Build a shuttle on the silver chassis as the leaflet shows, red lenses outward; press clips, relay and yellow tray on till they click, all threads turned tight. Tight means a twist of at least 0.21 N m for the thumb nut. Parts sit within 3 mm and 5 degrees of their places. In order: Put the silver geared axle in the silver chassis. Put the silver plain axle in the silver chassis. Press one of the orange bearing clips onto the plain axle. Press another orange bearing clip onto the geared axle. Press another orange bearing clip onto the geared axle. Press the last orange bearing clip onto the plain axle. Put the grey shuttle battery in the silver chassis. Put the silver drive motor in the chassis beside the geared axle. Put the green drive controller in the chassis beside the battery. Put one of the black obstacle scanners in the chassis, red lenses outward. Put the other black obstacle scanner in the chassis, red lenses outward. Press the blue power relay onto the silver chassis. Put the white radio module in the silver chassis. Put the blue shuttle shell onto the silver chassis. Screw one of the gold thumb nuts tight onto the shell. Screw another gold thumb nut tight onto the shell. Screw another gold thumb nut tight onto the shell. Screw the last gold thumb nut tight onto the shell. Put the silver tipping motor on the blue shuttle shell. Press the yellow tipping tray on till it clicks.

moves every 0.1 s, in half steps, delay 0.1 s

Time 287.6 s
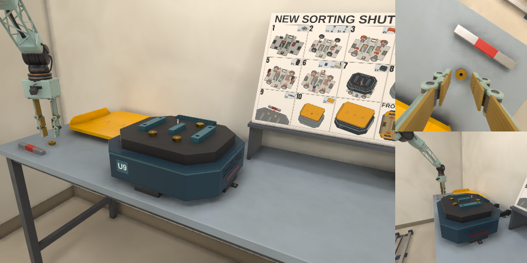C520 R334610537501600500400501508045e354455444

hold
hold
hold
R500502500
hold
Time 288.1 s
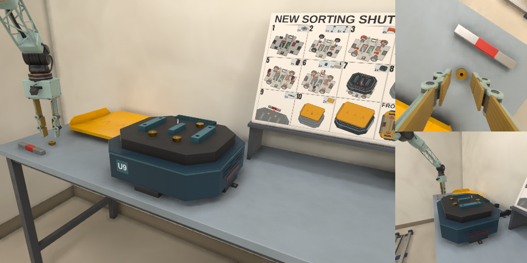C520 R334610537500600500400500508045e355455444

hold
hold
R499524502
R499546502
R499552502
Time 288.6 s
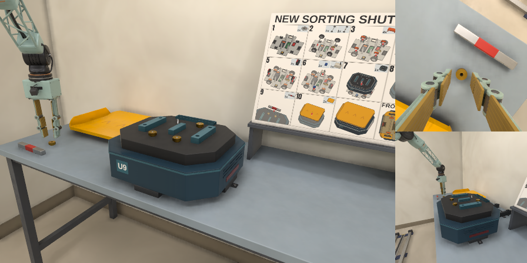C520 R334611537500600500400500508045e355456445

R499536502
R499516502
R500508500
hold
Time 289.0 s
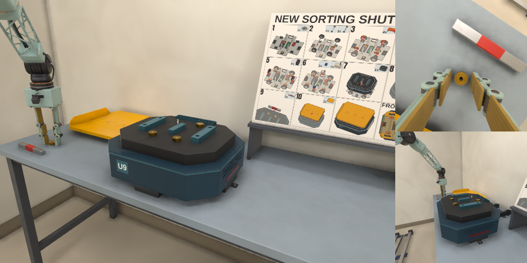C520 R334620538500600500400500508045e354462447

R500498500500500500471
hold
hold
hold
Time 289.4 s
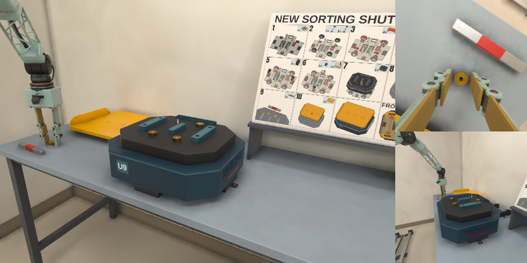C520 R334619537500600500400500508036e354462447

hold
hold
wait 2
R501478498
R506454499500496500500
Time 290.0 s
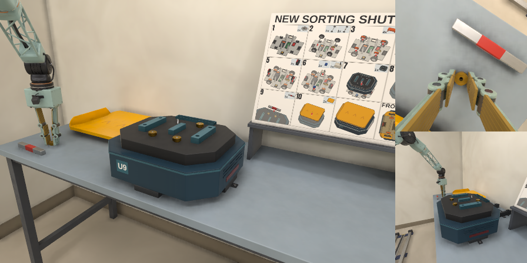C520 R334619537500600500400500508028e354462447

R521424495500482500500
R542412493500466500500
R568408485497454500500
R589416483497446500500
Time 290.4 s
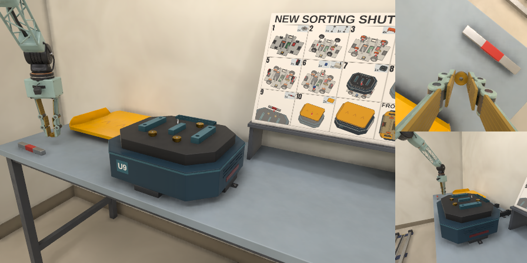C520 R338606537500600502400500495028e357451443

R603430481496442499500
R610438478496440499500
R614446479497440498500
R620452478497440498500
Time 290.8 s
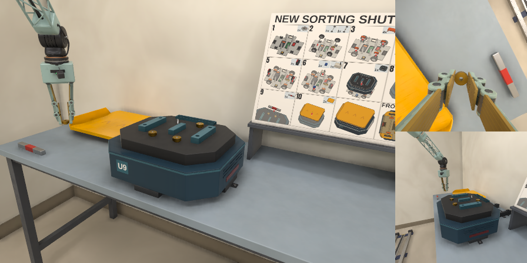C520 R359590533499600501411500455028e371436437

R621458476497442498500
R621462476498442496500
R624466476500440497500
R624468476500440497500
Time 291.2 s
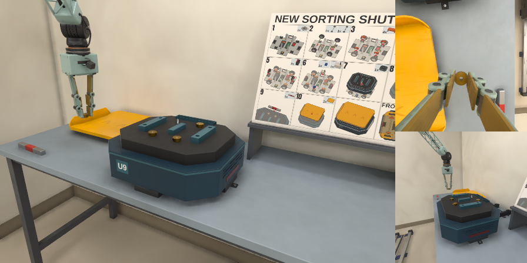C520 R383581528499600501438500422028e385427432

R624472476497440498500
R622474475497442498500
R624476476498442496500
R624478476500442497500
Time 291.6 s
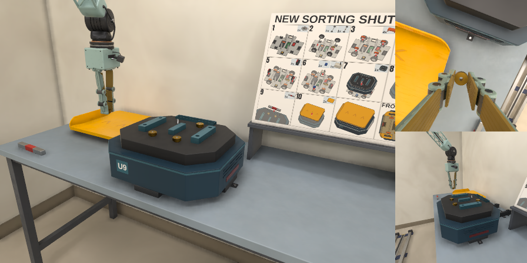C520 R409575523499600500478500402028e400422427

R624482476500440497500
R626484475500440497500
R626486475500442497500
R624488476500442497500
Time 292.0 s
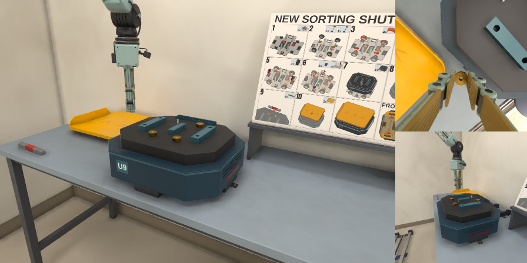C520 R436571518499600501522501402028e415419422

R624490476500442497500
R624492476500442497500
R621500476500444497500
R612508478500448497500
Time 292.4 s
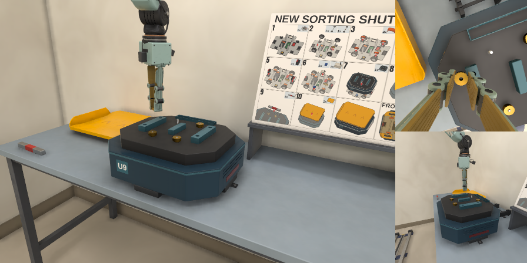C520 R462568513499600500561501421028e430420419

R586514483500468497500
R554516490500488497500
R522510496
hold
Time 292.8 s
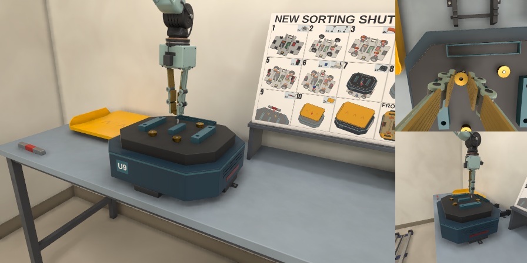C520 R481571509498600500579501439028e441424418

R498500499
hold
R499502502
R499512502
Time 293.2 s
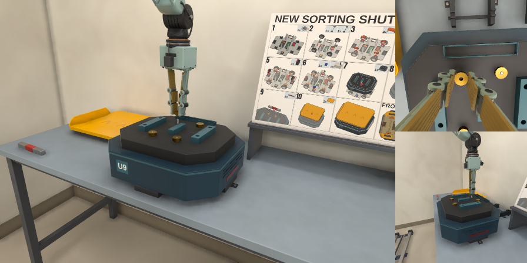C520 R481571509500600500579500439028e440424418

R500522500
R500526500
R500524500
R500520500
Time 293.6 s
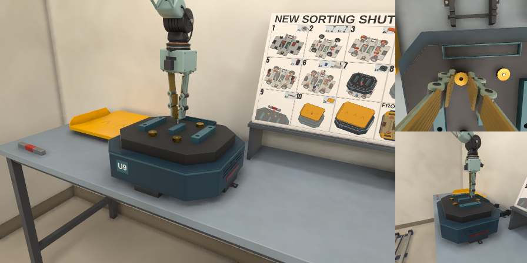C520 R481575509500600500579500438028e441426419

R500518500
R500510500
hold
hold
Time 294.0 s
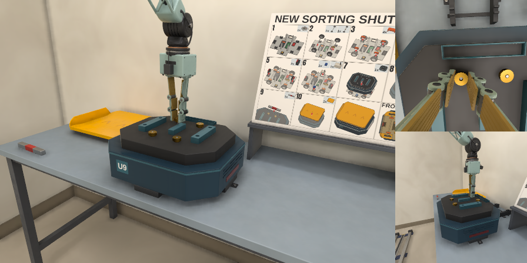C520 R481578509500600500579500438028e441427420

R502506501501500498510
R502506501500500500506
R502506501500500500500
hold
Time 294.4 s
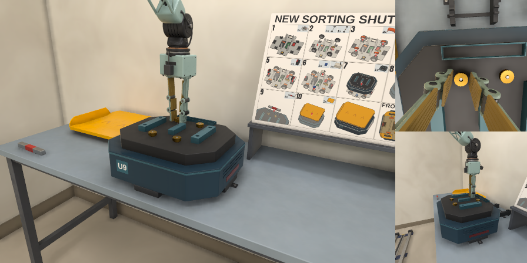C520 R481579509500600500579500438037e441428420

hold
R500498500
R500498500500500500479
R498496499
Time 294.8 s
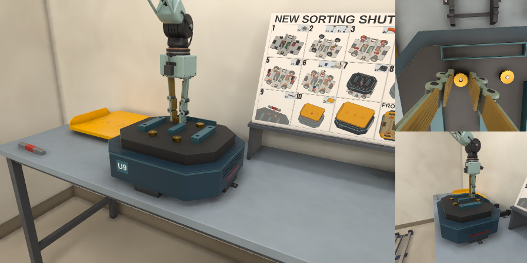C520 R481579509500600500579500438031e441428420

R501496498500518500500
R501496498500552500500
R501496498500576500500
R498496499500582500500
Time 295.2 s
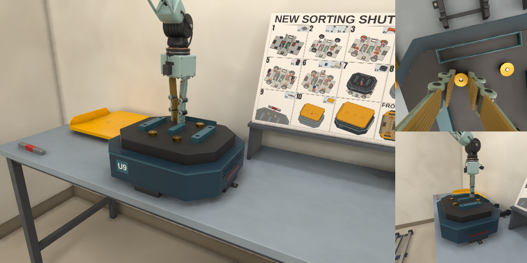C520 R481579509500600500561500421027e441428420

R498496499500582500500
R500496500500584500500
R501496498500584500500
R500496500500584500500
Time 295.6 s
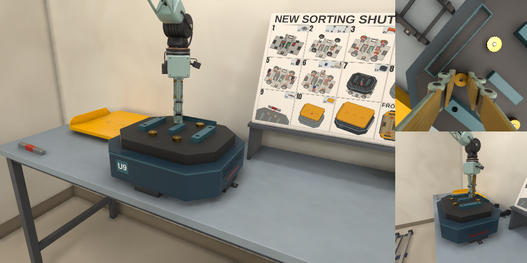C520 R481579509500600500504500400027e441428420

R500496500500582500500
R500496500500582500500
R500496500500582500500
R500496500500584500500
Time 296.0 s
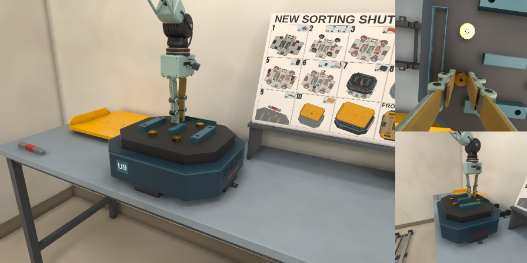C520 R481579509500600500446500416027e441428420

R500496500500584500500
R500496500500582500500
R500496500500582500500
R500496500500582500500
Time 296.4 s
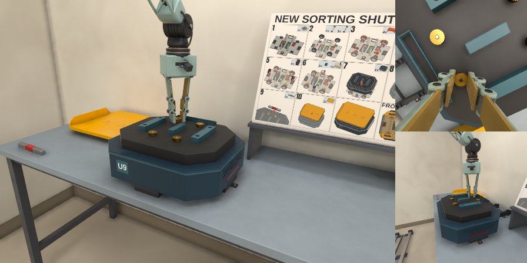C520 R481579509500600500407500463027e441428420

R500496500500584500500
R500496500500582500500
R502496501500582500500
R502496501500584500500
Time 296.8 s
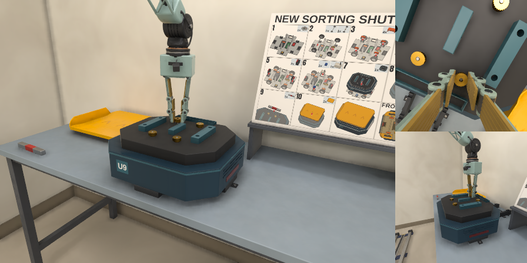C520 R481579509500600500403500523027e441428420

R502496501501584498500
R502496501501584498500
R502496501500582500500
R502496501500582500500
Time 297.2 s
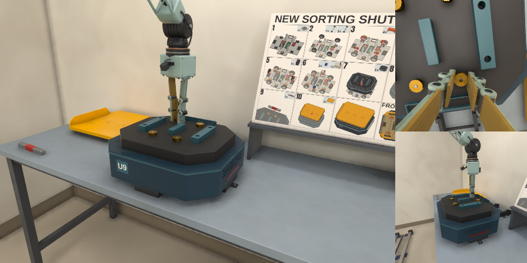C520 R481579509500600500434500575027e441428420

R502496501501584498500
R503496500501584498500
R503496500500584500500
R503496500500582500500
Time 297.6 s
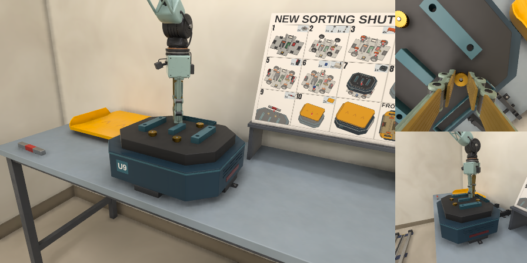C520 R481579509500600500490500600027e441428420

R501496498500582500500
R501496498500584500500
R501496498500582500500
R501496498500582500500
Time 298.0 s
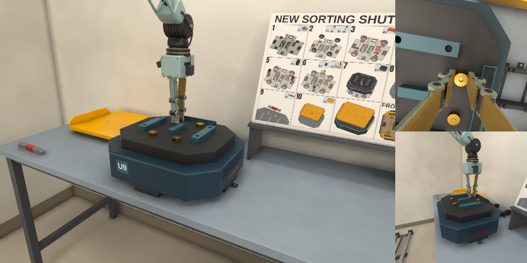C520 R481579509500600500550500587027e441428420

R501496498500582500500
R501496498500584500500
R501496498498584499500
R501496498500582500500
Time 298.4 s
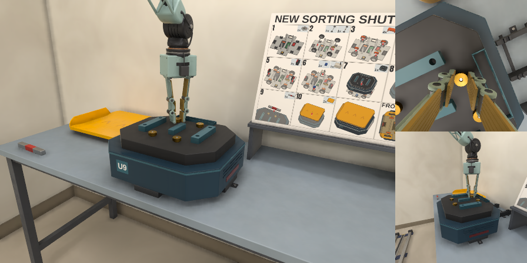C520 R481579509500600500591500542027e441428420

R501496498500582500500
R501496498500582500500
R501496498498558499500
R501496498500526500500
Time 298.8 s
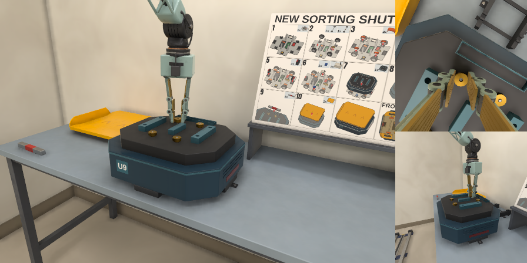C520 R481579509500600500599500484027e441428420

hold
hold
R501496498498498499510
R501496498500498500508
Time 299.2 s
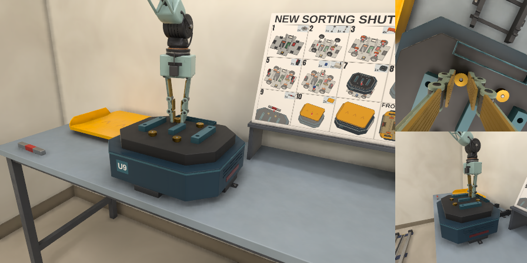C520 R481579509500600500598500478027e441427420

hold
hold
hold
hold
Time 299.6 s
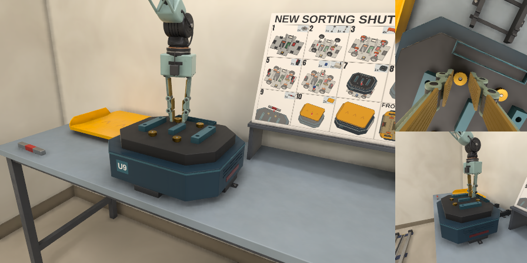C520 R482578509500600501598500479036e442427420

R498500499498490499500
R500500500498460499500
R500500500500432500500
R500500500500420500500
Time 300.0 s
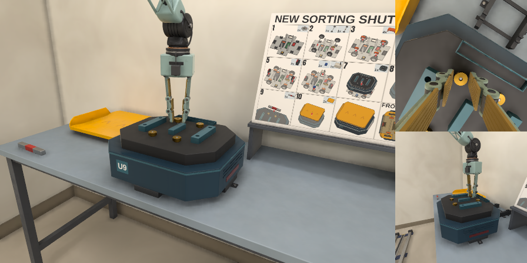C520 R481578509500600500600500498036e441427420

R500500500500418500500
R499500502500418500500
R500500500500418500500
R500500500500418500500
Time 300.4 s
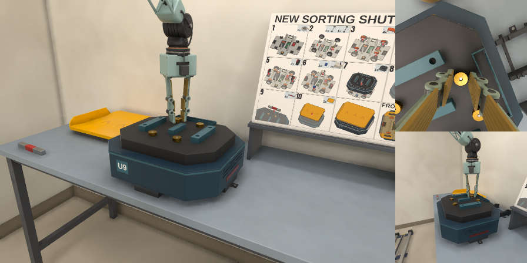C520 R481578509500600500583500556036e441427420

R500500500500418500500
R500500500500418500500
R500500500500418500500
R500500500500420500500
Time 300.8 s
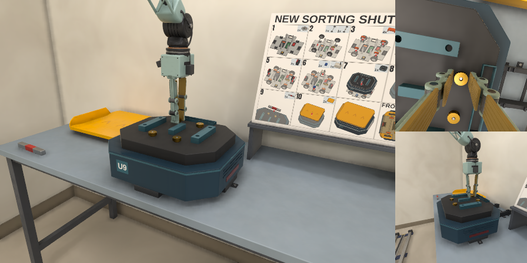C520 R481578509500600500536500593036e441427420

R500500500500420500500
R500500500500418500500
R500500500500418500500
R500500500500420500500
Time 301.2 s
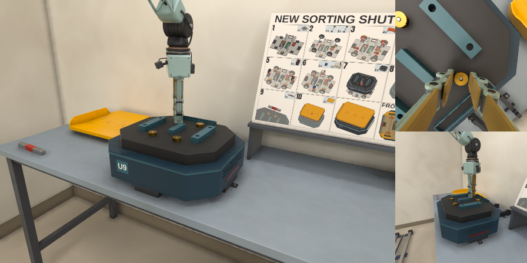C520 R481578509500600500476500597036e441427420

R500500500500420500500
R500500500498418499500
R500500500498418499500
R500500500500418500500
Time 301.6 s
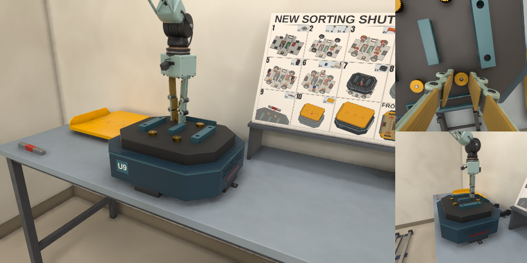C520 R481578509500600500425500566036e441427420

R500500500500418500500
R500500500500420500500
R500500500500420500500
R501500498500418500500
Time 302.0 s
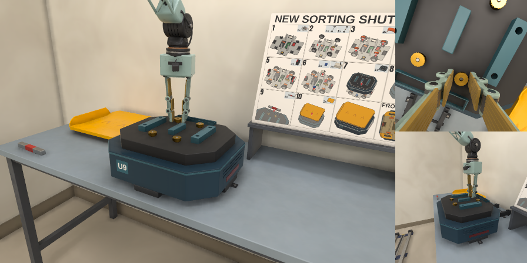C520 R481578509500600500401500512036e441427420

R500500500500418500500
R500500500500420500500
R500500500500418500500
R500500500500418500500
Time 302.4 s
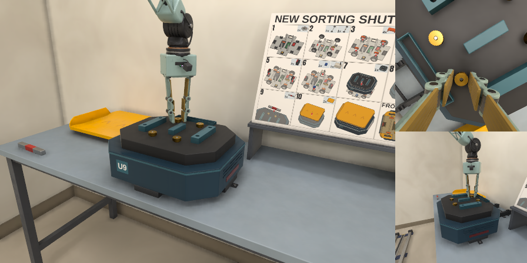C520 R481578509500600500412500453036e441427420

R500500500500418500500
R500500500500420500500
R500500500500420500500
R500500500500420500500
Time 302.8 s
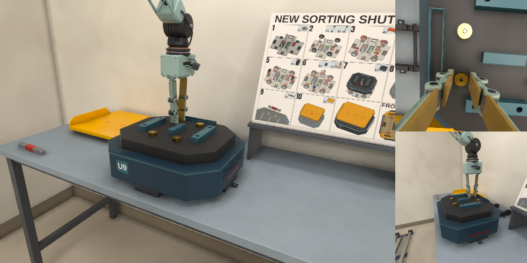C520 R481578509500600500455500411036e441428420

R500500500500418500500
R500500500500418500477
R500500500500440500500
R500500500500472500500
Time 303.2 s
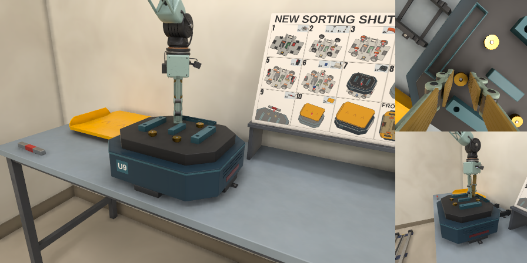C520 R481578509500600500512500401030e441428420

hold
hold
R498500499500522500500
R498500499500554500500
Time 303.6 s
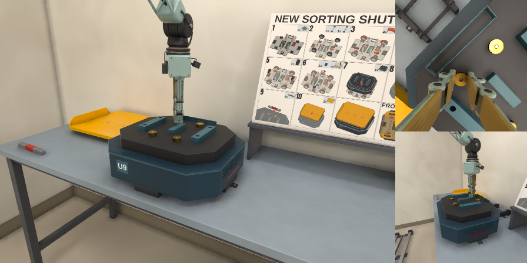C520 R481578509500600500517500401026e441428420

R498500499500576500500
R500500500500582500500
R500500500500582500500
R500500500500582500500
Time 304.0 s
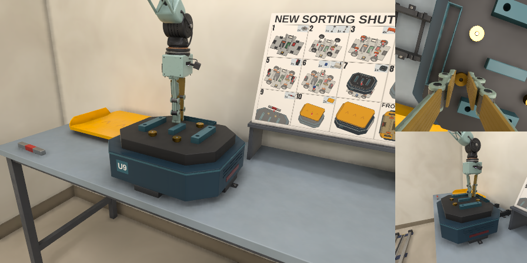C520 R481578509500600500463500407026e441428420

R500500500500582500500
R500500500500582500500
R500500500500582500500
R500500500500582500500
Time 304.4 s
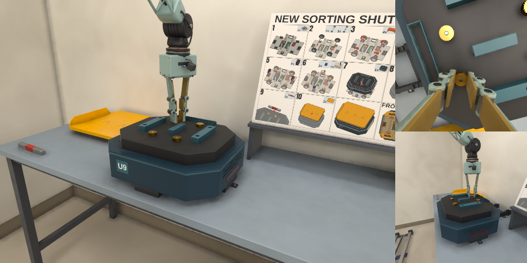C520 R481578509500600500417500445026e441427420

R500500500500582500500
R500500500500582500500
R500500500500582500500
R502500501500582500500
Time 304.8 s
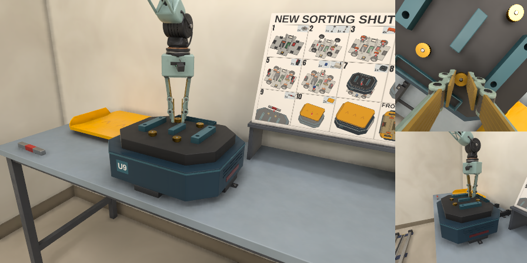C520 R481579509500600500400500502026e441427420

R502500501500582500500
R502500501501582498500
R502500501500580500500
R502500501500580500500
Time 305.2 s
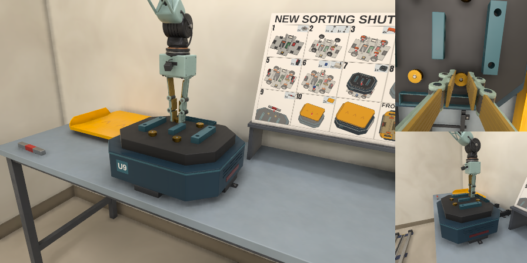C520 R481579509500600500419500559026e441427420

R502500501500582500500
R502500501501582498500
R503500500501582498500
R503500500500582500500
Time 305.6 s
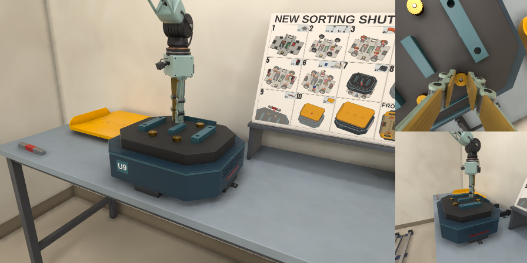C520 R481579509500600500467500594026e441428420

R503500500500582500500
R503500500500582500500
R503500500500582500500
R503500500500582500500
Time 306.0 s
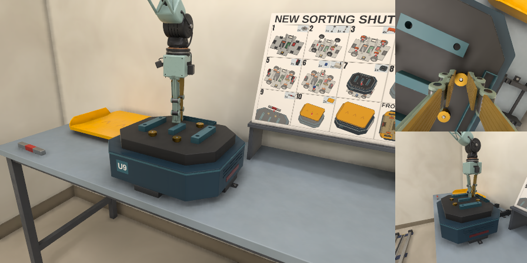C520 R481579509499600500527500596026e441428420

R501500498498582499500
R501500498498580499500
R501500498500580500500
R501500498500582500500
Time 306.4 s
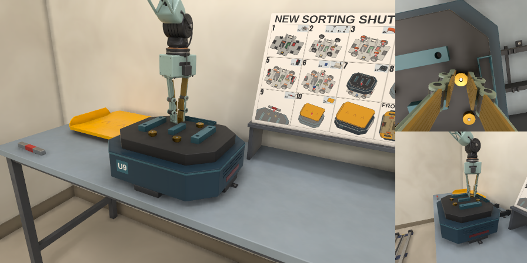C520 R481579509500600500577500564026e441428420

R501500498500582500500
R501500498500582500500
R501500498500582500500
R501500498498576499500
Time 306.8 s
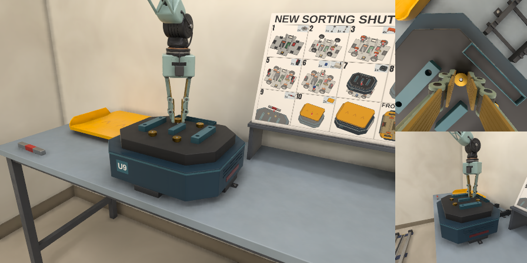C520 R481579509500600501600500508026e441427420

R501500498500548500500
hold
hold
hold
